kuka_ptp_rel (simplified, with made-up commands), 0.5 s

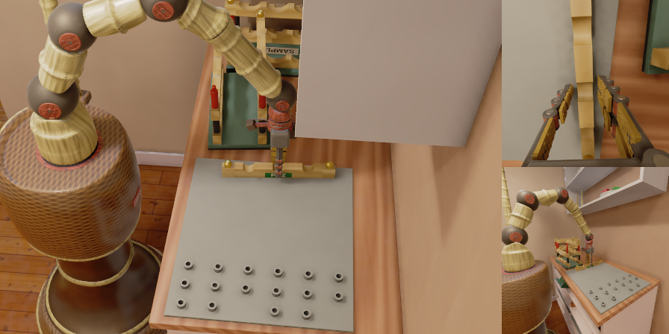R joints -15 24 37 84 0 35 5, 596 155 51, 0 0 -100, -19 98 0, 42. Torso joints 237. Base. Camera 780 -1079 1484, -14 64 -76, 98 21 -1

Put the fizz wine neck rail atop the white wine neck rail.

PTP_REL {A1 0.04, A2 1.23, A3 0.60, A4 -0.51, A5 0.00, A6 -1.35, A7 -0.04}
